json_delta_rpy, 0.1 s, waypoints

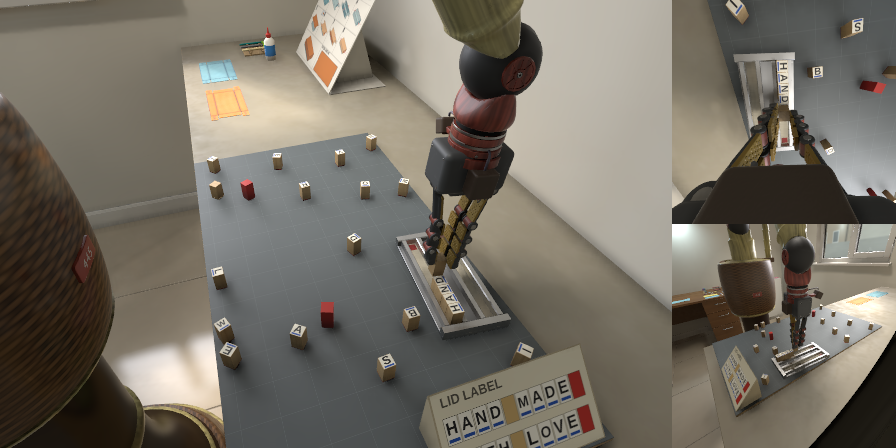R 676 -6 90, -8 -1 -100, -100 -2 8, 17. Camera 443 -407 522, 14 75 -65, 98 -20 -2

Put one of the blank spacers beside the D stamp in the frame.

{"arm": {"position": {"x": -0.3, "y": -0.9, "z": -18.2}, "rotation": {"roll": 0.0, "pitch": -0.2, "yaw": -0.4}, "grip": 0.10}}
